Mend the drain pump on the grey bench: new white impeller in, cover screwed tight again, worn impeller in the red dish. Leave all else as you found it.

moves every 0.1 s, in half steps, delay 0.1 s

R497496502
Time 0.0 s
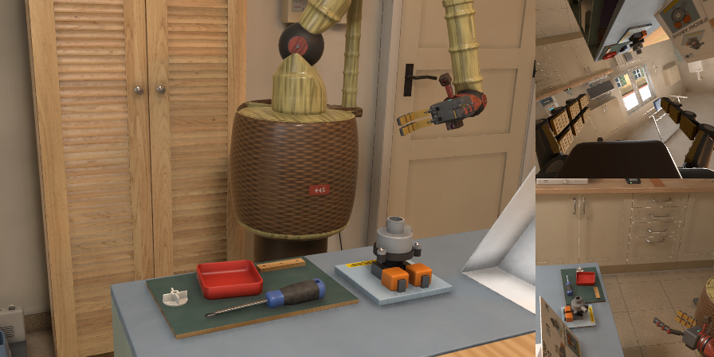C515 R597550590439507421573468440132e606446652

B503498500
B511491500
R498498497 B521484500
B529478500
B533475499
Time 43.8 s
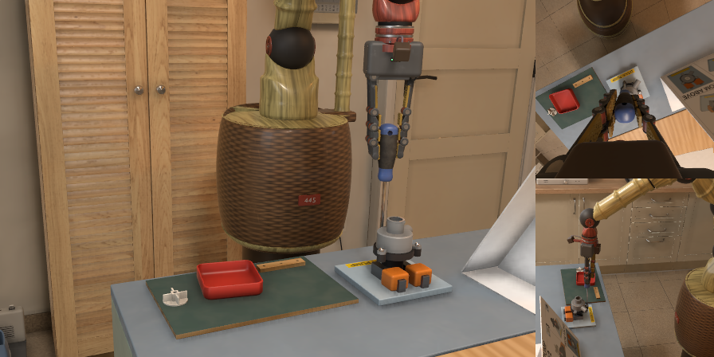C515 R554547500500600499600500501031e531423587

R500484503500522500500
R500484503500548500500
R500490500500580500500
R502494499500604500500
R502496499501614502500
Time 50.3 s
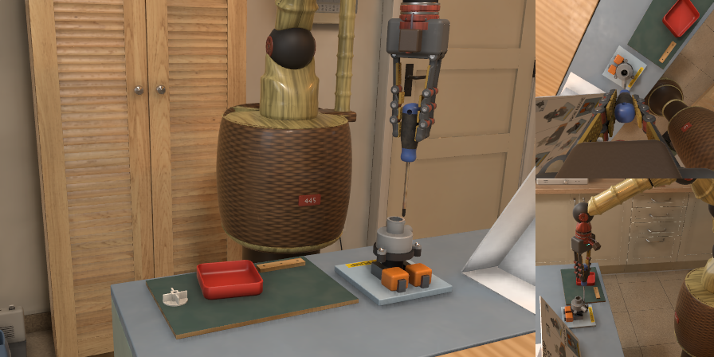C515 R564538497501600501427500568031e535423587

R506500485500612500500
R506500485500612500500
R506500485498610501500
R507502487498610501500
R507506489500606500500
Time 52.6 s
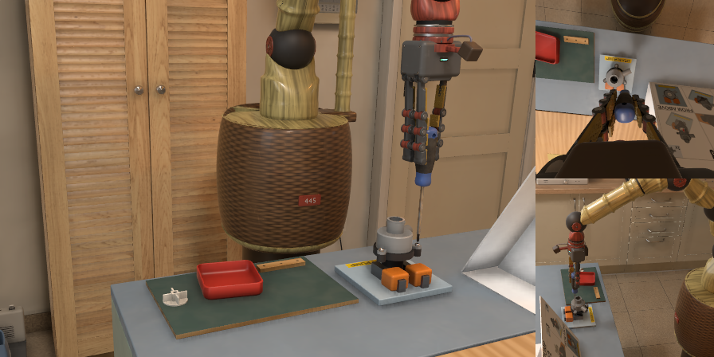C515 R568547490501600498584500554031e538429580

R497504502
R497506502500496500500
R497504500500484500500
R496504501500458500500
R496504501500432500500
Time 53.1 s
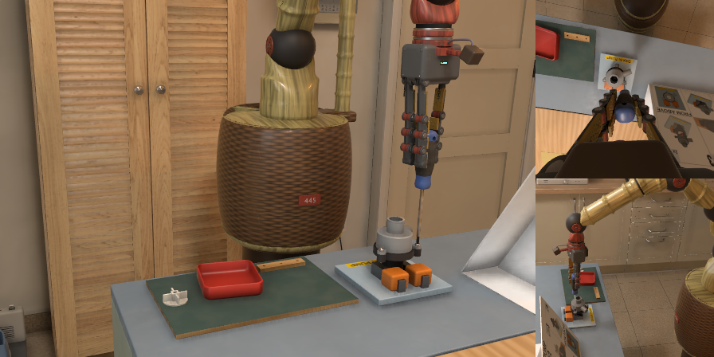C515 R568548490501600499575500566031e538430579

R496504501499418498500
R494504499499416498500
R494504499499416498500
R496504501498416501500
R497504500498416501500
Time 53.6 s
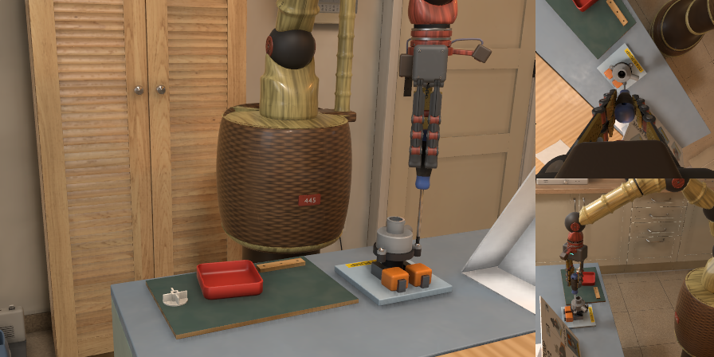C515 R568548489502600500507500600031e538431578

R497504500498416501500
R497504500499416498500
R496504501499416498500
R497502500499412498500
R497502500500406500500
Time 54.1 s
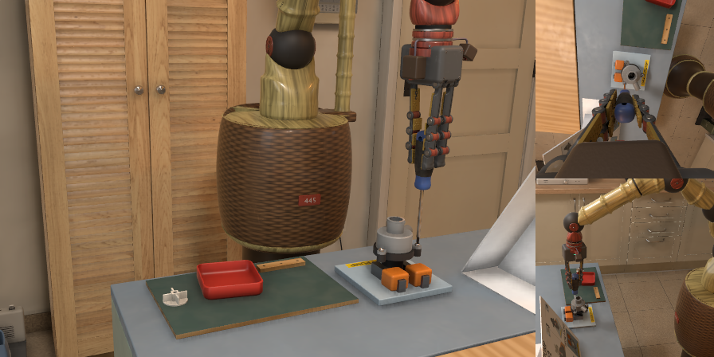C515 R568548489502600501434500575031e538431577

R500502500498400501500
R500502500498394501500
R498502501499392498500
R498502501499392498500
R500502503498390501500
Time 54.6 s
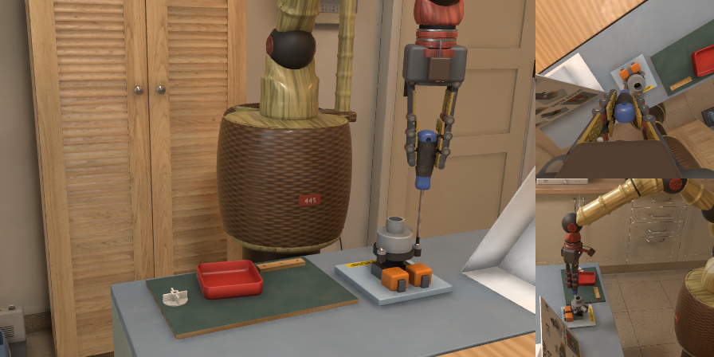C515 R568548488500600502401501486031e539432577

R500502503498390501500
R500502503500392500500
R500502503500392500500
R498502504498390501500
R499502506497390500500
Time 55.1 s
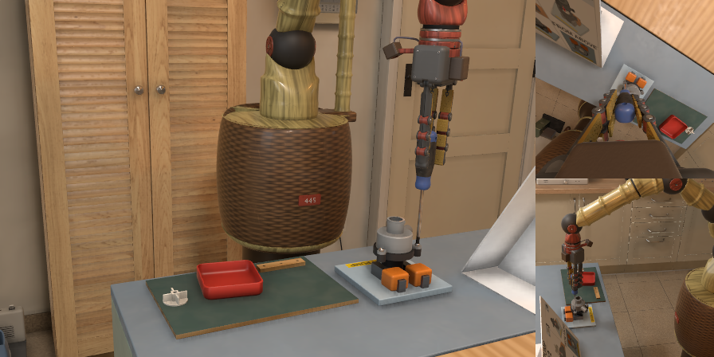C515 R569548489499600501460501408031e540432577

R497502505497390500500
R497502505498390501500
R497502505498392501500
R497502505497392500500
R495502504499390498500
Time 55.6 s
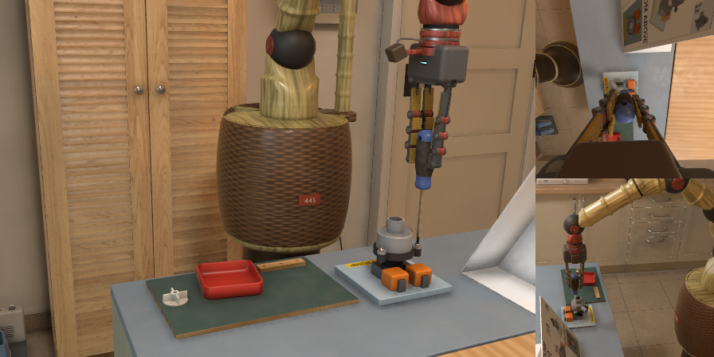C515 R569548489498600500549500413031e540431578

R495502504499390498500
R495502504499390498500
R495502504497396500500
R495502504497422500500
R495502504500452500500
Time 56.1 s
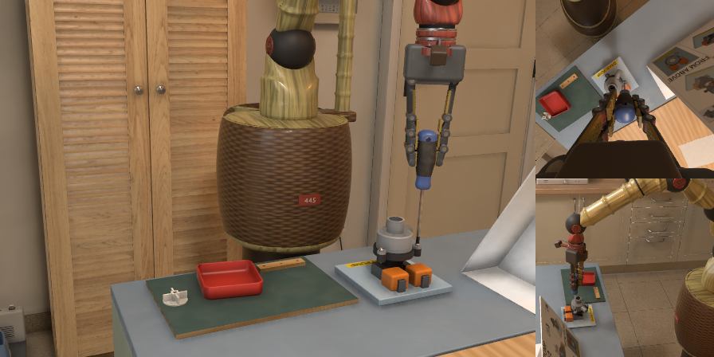C515 R569548490500600498600500498031e539430579

R495502504500478500500
hold
R497502502
R497502502
R497500502
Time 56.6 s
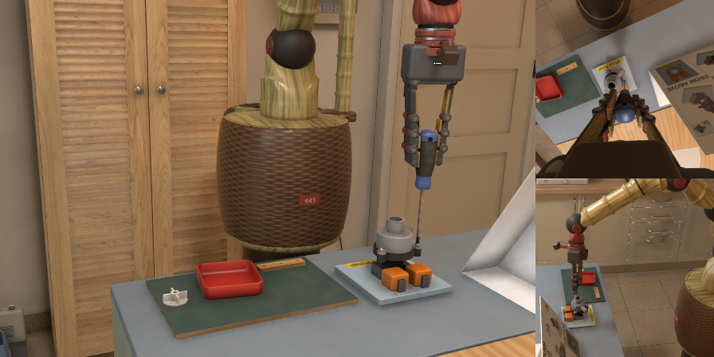C515 R569548490500600498600500507031e539430579

R497494502
R498488504500504500500
R498484504498522501500
R498484504498548501500
R500490503500580500500
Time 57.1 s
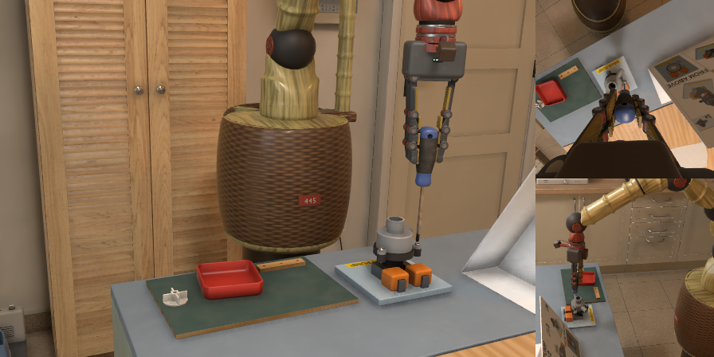C515 R569546490499600498599501489031e539429581

R500496500500604500500
R500498497500614500500
R500498497500616500500
R499496498500616500500
R496494498500618500500
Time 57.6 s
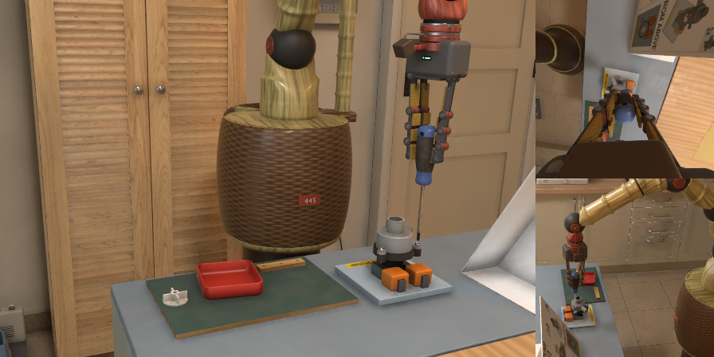C515 R569546489498600500541500409031e540430579

R496494498500618500500
R498496497500616500500
R496498498500616500500
R496496498500618500500
R494496499500618500500
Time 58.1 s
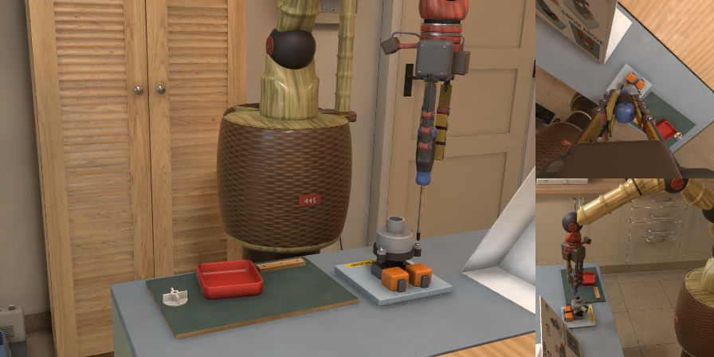C515 R569546488499600501436500423031e539431578

R494496499500616500500
R494496502500616500500
R494496502500618500500
R494496502500618500500
R494496502500618500500
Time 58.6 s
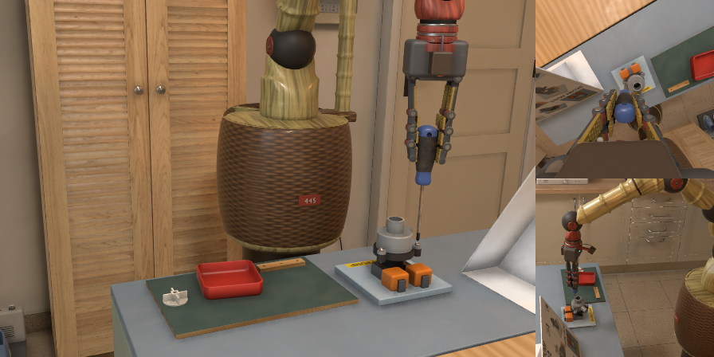C515 R568546488501600502403500523031e538431578

R494496505500616500500
R494496505500616500500
R495496507500618500500
R497498505500614500500
R498500504500594500500
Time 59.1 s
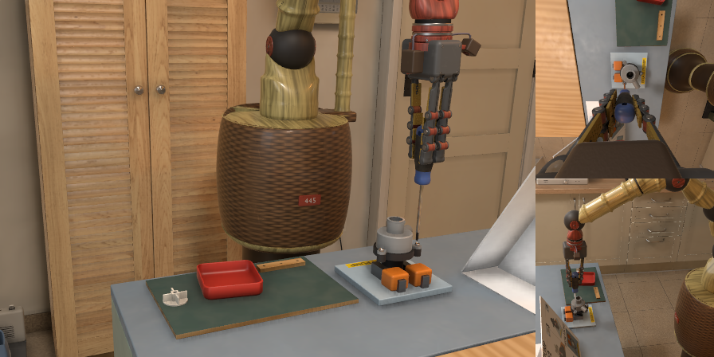C515 R567546489502600500476500597031e538430579

R498502504500568500500
R498504504500536500500
R497506502
R497506500500488500500
R496504501500472500500
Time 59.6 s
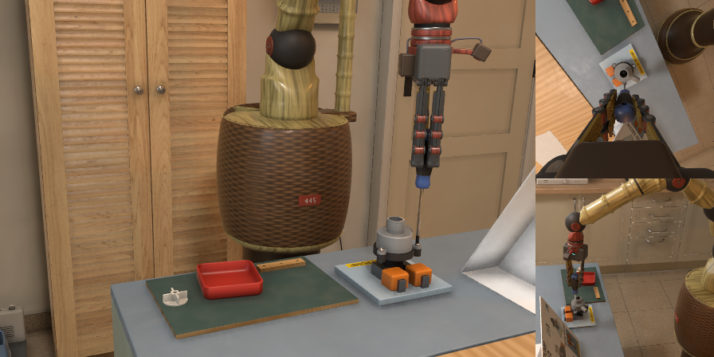C515 R568548489502600500504500600031e538430579

R496502501500456500500
R497502500500442500500
R497502500500418500500
R499502498500394500500
R500502500498384501500
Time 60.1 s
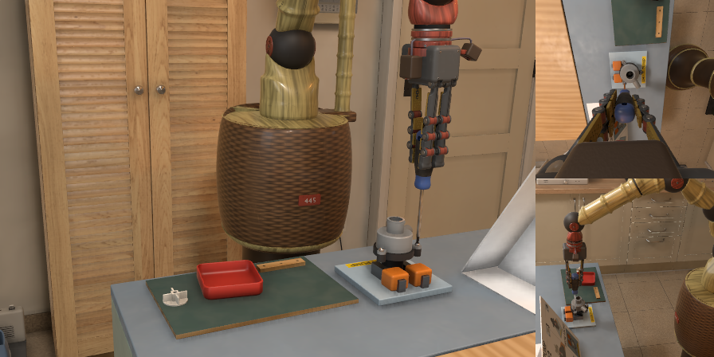C515 R568548489502600502442500581031e538432577

R500502500497382500500
R500502500499382498500
R500502500500384500500
R501502502500384500500
R500502503499382498500
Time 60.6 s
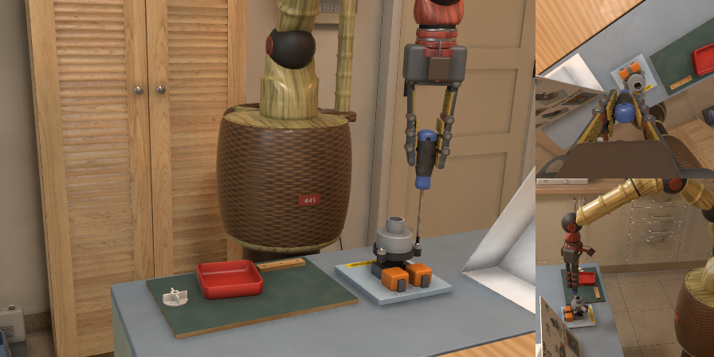C515 R569548488500600503401500486031e539433576

R501502504499382498500
R501502504498382501500
R501502504498382501500
R499502506500382500500
R498502504500382500500
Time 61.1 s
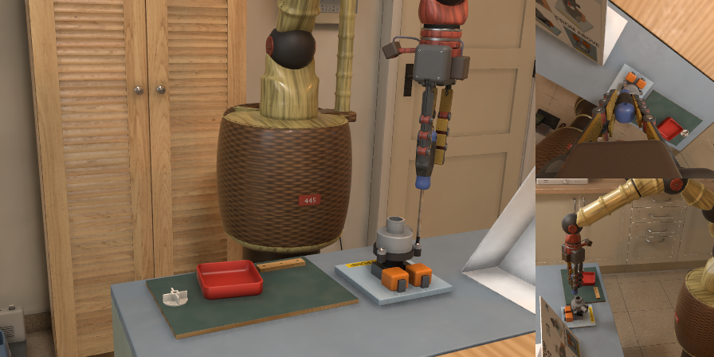C515 R569548489498600501467500405031e540432577

R497502505499382498500
R497502505499382498500
R498502507497382500500
R497502505498382501500
R497502505498382501500
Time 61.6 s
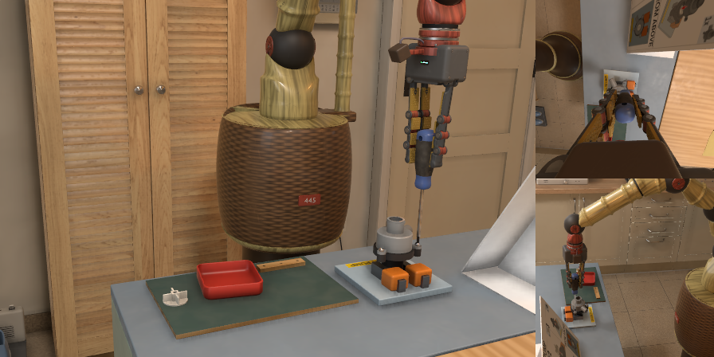C515 R569548490498600499569500428031e540431579

R494502505499384498500
R492502503499388498500
R494502502499416498500
R497502502498448501500
R498502504498474501500
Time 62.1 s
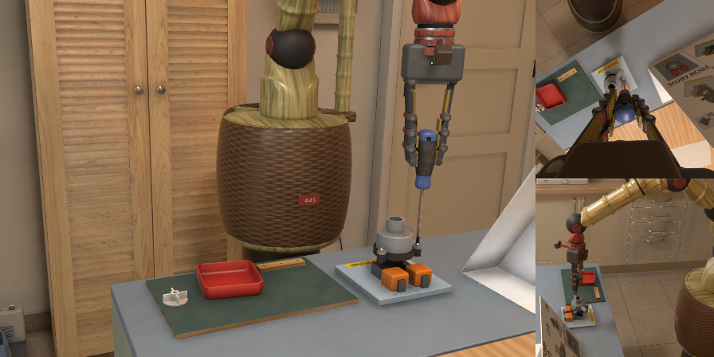C515 R569548490500600498600500504031e539430580

hold
hold
R497502502
hold
R497494502
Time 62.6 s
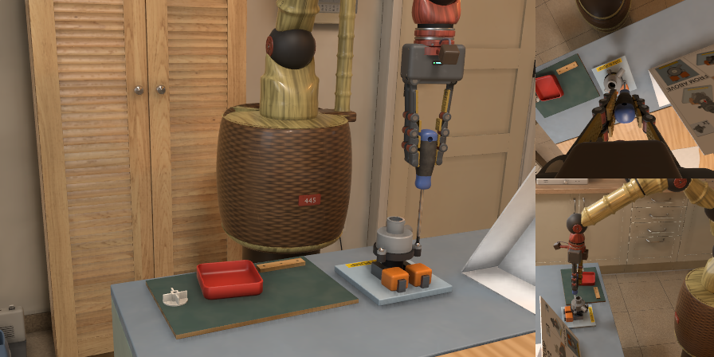C515 R569548490500600498600500508031e539430580

R497488502500504500500
R500484503500522500500
R500486503500548500500
R500490503500580500500
R500494500501604502500
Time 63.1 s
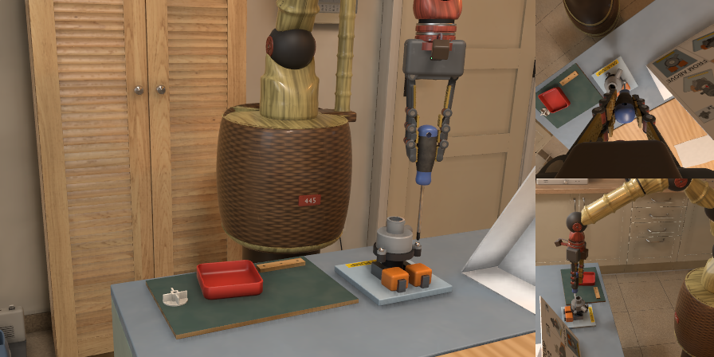C515 R569546490500600498596500472031e539429581

R502496499501614502500
R500498497500616500500
R499496498500618500500
R496496498500618500500
R496496498500616500500
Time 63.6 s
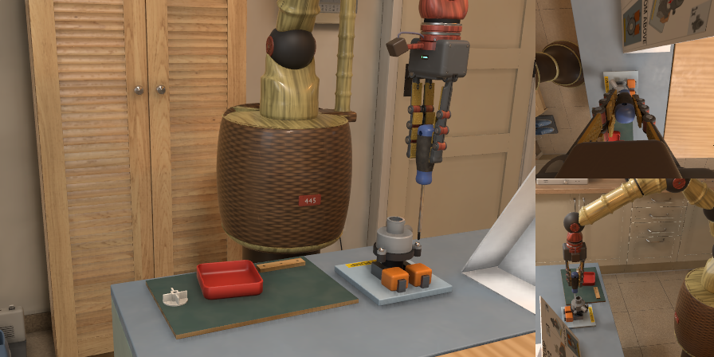C515 R569546489498600500530500405031e540430579

R496496498500616500500
R496496498500618500500
R496496498501618502500
R494496499501618502500
R494496499500616500500
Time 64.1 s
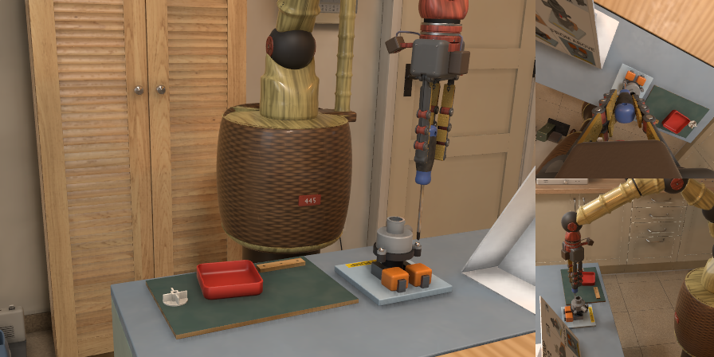C515 R569546488498600502421500439031e539432577

R494496502500616500500
R494496502500618500500
R494496502500618500500
R494496502500616500500
R495496504500616500500
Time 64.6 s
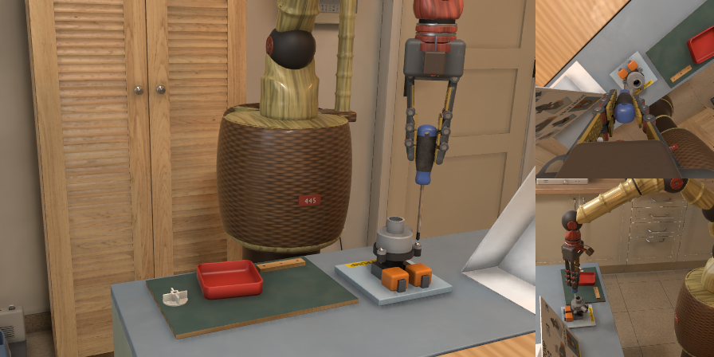C515 R568546488501600502410500543031e538431578

R494496505500618500500
R495496507500618500500
R497498505500614500500
R498502504501592502500
R498504504501568502500
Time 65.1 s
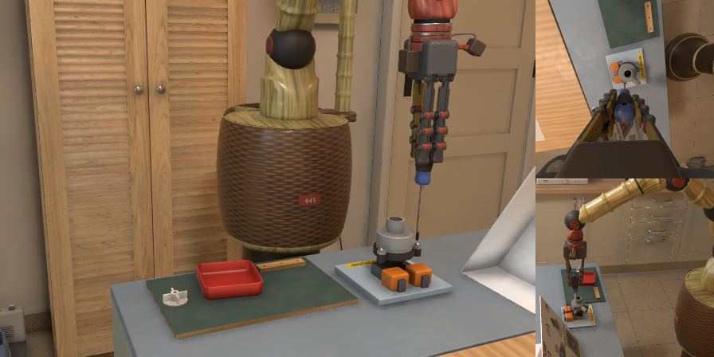C515 R567546489502600500491500600031e538430579

R498504504500536500500
R497504502
R497504502500488500500
R496504501500472500500
R497504500500458500500
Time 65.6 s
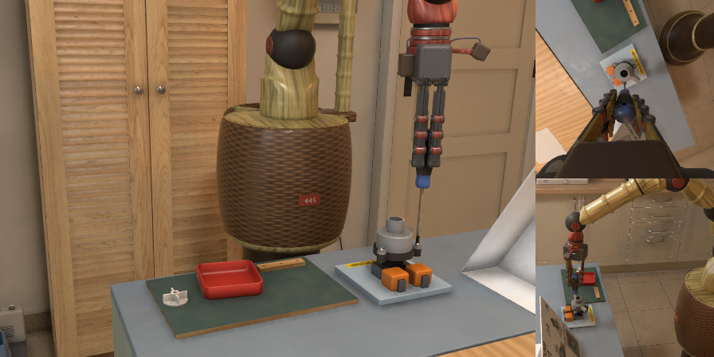C515 R568548489503600500501500600031e538430579

R497502500500442500500
R497502500498416501500
R497502500498394501500
R499502498498384501500
R499502498498382501500
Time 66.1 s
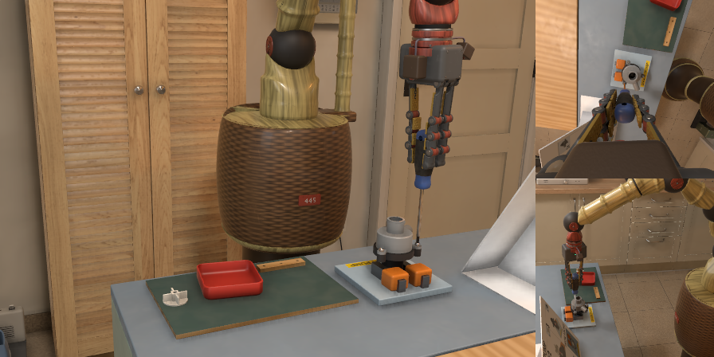C515 R568548489502600502426500567031e538432577

R500502500500384500500
R500502500500384500500
R501502502499382498500
R500502503499382498500
R501502504497382500500
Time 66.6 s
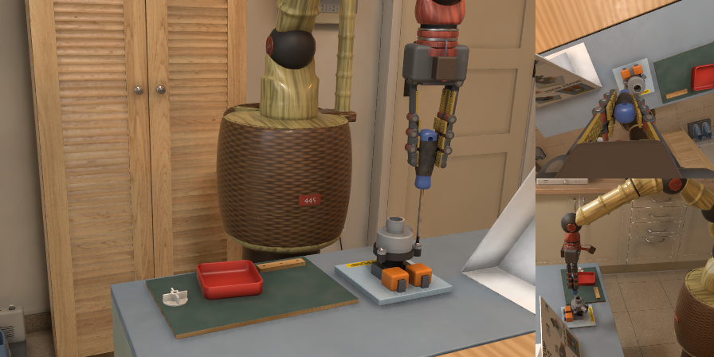C515 R569548488500600503406501465031e539433576

R501502504497382500500
R501502504500382500500
R501502504500382500500
R499502506500382500500
R498502507499382498500
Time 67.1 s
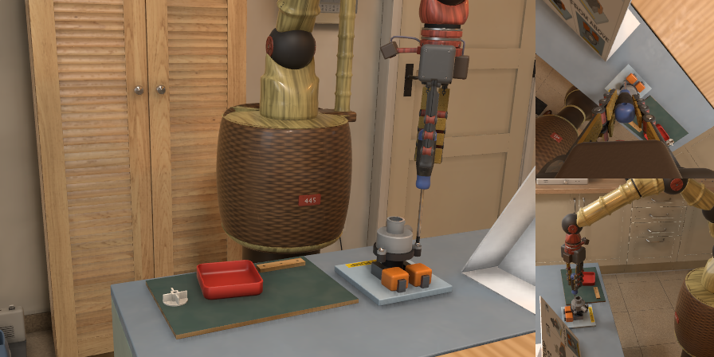C515 R569548489498600501488501401031e540432577

R495502507499382498500
R497502505500382500500
R497502505500382500500
R495502507497382500500
R494502505499382498500
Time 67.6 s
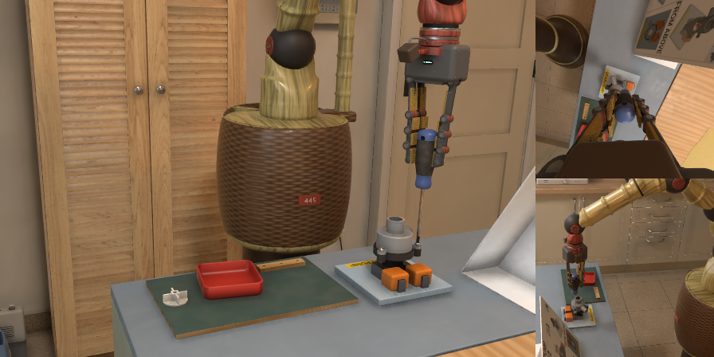C515 R569548490499600499583500444031e539430579

R492502503500388500500
R494502502500416500500
R495502504498448501500
R497502502498474501500
hold
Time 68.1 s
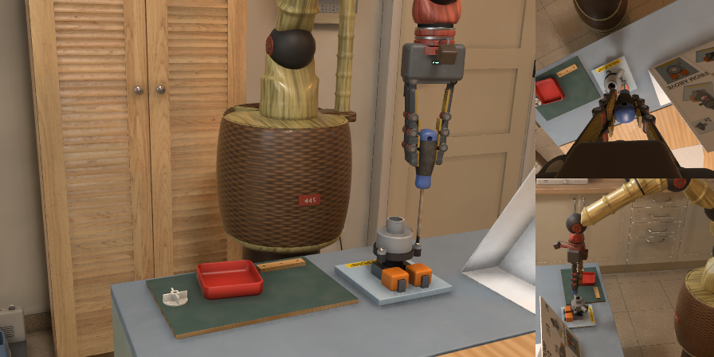C515 R569548490500600498600500507031e539430580

R497502502
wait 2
R497494502
R497488502500502500500
R498484501500522500500
R500486503500548500500
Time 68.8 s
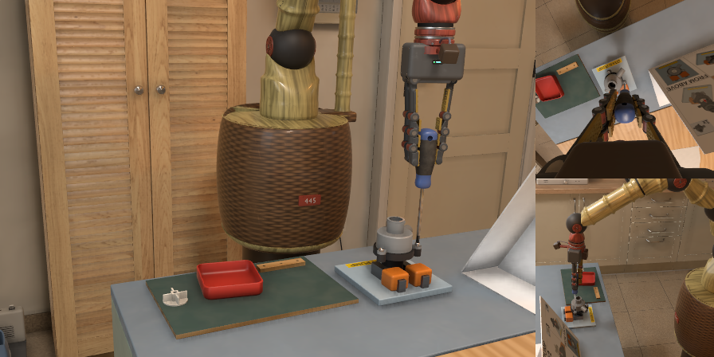C515 R568547490500600498600500507031e538430580

R500490503500580500500
R501494502500604500500
R502496499501614502500
R500498497501616502500
R498496497500618500500
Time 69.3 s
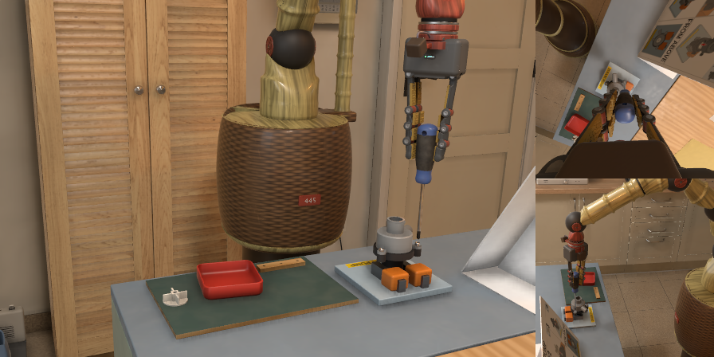C515 R569546490498600499568501427031e539430579

R496496498498618501500
R496496498500616500500
R497496500500616500500
R496496498500618500500
R496496498500618500500
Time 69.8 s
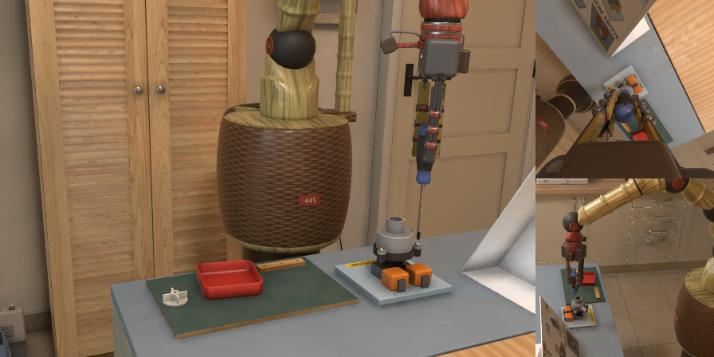C515 R569546489498600501465500406031e540431578

R494496499500618500500
R494496499500616500500
R494496502500616500500
R494496502500618500500
R494496502500618500500
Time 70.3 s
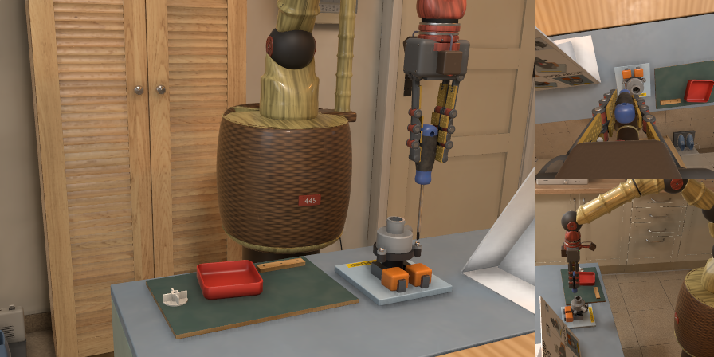C515 R568546488500600502401500490031e539431578

R494496502500616500500
R494496505500616500500
R494496505500618500500
R495498507500618500500
R497500505500614500500
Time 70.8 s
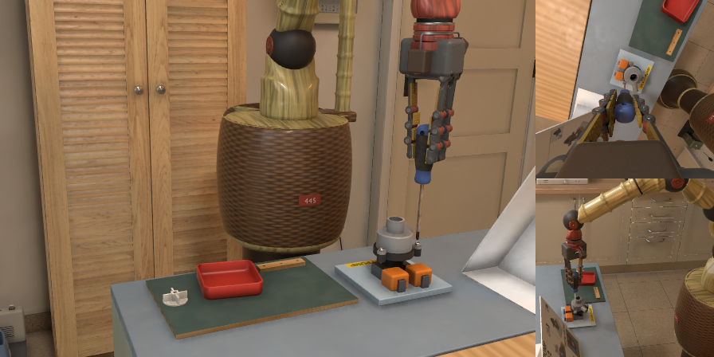C515 R568546489502600501446500584031e538430579

R498500504500594500500
R498500504500568500500
R497504502500536500500
R497504502
R498504501500488500500
